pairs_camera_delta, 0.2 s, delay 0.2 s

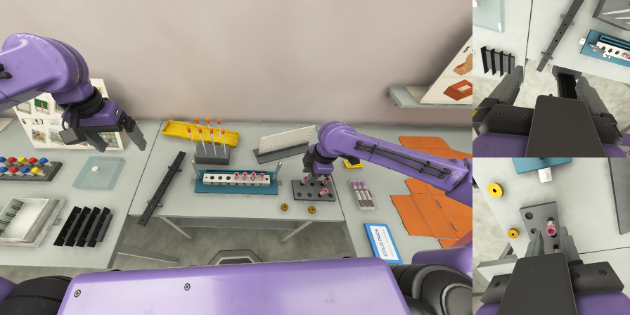R 264 64 628, 0 56 83, 3 -83 56, 31. L -301 -33 452, 0 56 83, 100 -4 3, 94. Base. Head -3 56. Camera 647, 0 -56 -83

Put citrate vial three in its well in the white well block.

R: position x=+0 y=+7 z=+11 | L: position x=+0 y=+0 z=+0 | base forward=+0 left=+0 turn_left=+0.0 | head pan=+0.0 tilt=-0.1
